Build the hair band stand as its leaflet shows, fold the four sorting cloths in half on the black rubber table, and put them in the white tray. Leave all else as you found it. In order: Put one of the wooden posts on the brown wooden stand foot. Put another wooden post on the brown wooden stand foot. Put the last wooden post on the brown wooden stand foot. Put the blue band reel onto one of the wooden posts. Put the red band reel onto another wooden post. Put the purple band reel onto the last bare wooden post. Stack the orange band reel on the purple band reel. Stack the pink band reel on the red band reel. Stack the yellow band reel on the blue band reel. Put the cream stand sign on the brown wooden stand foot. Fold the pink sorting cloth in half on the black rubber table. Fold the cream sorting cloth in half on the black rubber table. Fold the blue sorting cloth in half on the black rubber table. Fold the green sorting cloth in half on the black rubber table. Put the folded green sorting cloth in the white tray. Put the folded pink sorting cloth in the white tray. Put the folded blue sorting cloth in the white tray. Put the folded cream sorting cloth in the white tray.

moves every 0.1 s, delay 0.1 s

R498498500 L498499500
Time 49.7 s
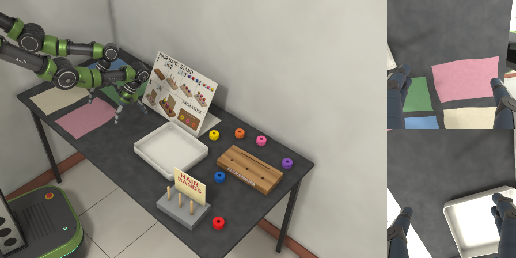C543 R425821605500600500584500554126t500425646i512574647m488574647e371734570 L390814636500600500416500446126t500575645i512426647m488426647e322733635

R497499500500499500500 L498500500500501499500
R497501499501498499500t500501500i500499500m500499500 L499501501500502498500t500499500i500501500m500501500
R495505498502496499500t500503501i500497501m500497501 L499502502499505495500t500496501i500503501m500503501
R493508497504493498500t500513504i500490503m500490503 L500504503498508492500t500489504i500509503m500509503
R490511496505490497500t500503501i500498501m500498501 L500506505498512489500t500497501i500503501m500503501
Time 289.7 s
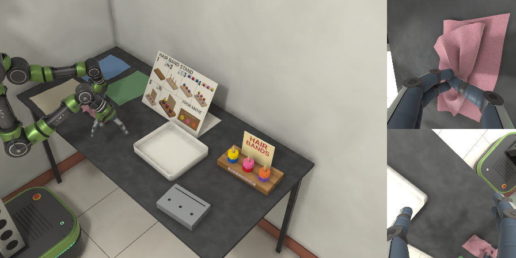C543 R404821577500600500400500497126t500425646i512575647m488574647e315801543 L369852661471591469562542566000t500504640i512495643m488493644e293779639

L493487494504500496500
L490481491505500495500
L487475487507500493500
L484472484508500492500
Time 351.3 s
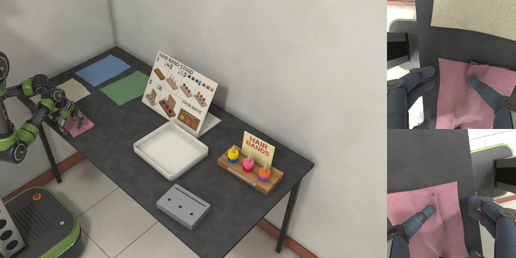C543 R345855620493599493422490438056t500463646i512536647m488536646e313800530 L324855645492599492571511570055t500537645i512465646m488464647e232801618

R488499488 L488499489
R488499488 L488499489
R488499489 L488499488
R489499489 L488499488
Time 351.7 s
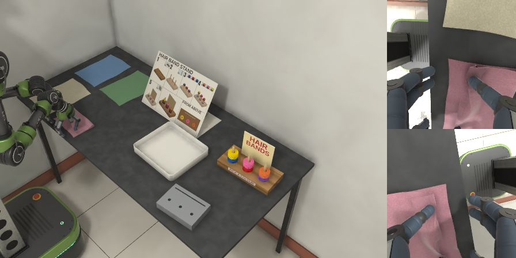C543 R341855617493599493422490438056t500463646i512536647m488536646e313799525 L320855642492599492571511570055t500537645i512465646m488464647e228800617

R489499489 L489499489
R489499488 L488499489
R489498489 L488499489
R489498489 L488498489
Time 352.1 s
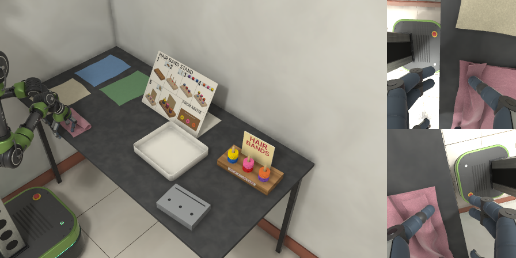C543 R338855613493599493422490438056t500463646i512536647m488536646e313798521 L317855638492599492571511570055t500537645i512465646m488464647e224800617

R491499491 L490499491
R493499493 L493499493
hold
hold
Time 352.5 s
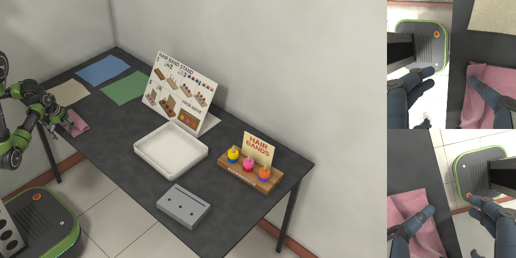C543 R335855611493599493422490438056t500463646i512536647m488536646e313797518 L314855635492599493571511570055t500537645i512465646m488464647e220799617

hold
hold
R499498499 L499498499
R499496499 L499496500
R499491500 L499491500
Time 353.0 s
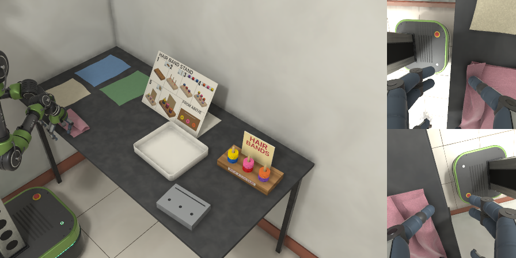C543 R335855610492599493422490438056t500463646i512536647m488536646e313797518 L313855635492599492571511570055t500537645i512465646m488464647e220799617

R499487500 L500487500
R501482502 L501482501
R504480504 L503480503
R510481508501500499500 L508481508501500499500
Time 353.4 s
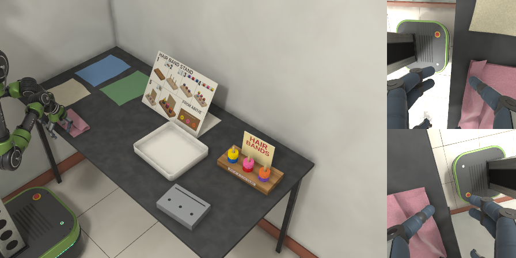C543 R334851610493599493422490438056t500463646i512536647m488536646e313797518 L313851635492599492571511570055t500537645i512465646m488464647e220799617

R515483513502499498500 L513484513502500498500
R520486518503499497500 L518486518503500497500
R524488522503498497500 L522488522503500496500
R526489524503499497500 L524489524503500496500
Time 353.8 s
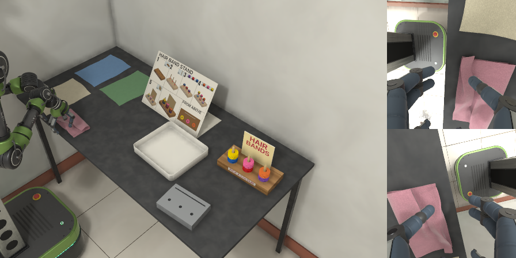C543 R338846614494600495423492437056t500463646i512536647m488536646e312798521 L317846639494600494571509570055t500537645i512465646m488464647e223800617

R527489524503499497500 L524489525504500496500
R526489523503499497500 L523490523504500497500
R523490520503499497500 L520490521503500497500
R517492516502499497500 L516492516503500497500
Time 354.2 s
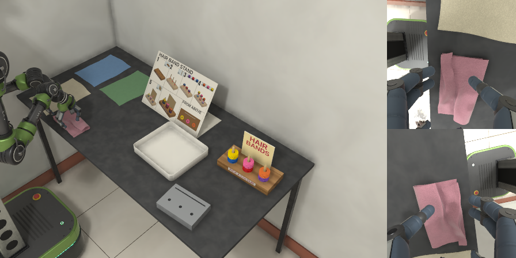C543 R347843621497600498423496436056t500463646i512536647m488536646e313799529 L324843646498600497571504570055t500537645i512465646m488464647e230800618

R512495510 L510494511
R506497506501499498500
R503498502 L502498502
hold
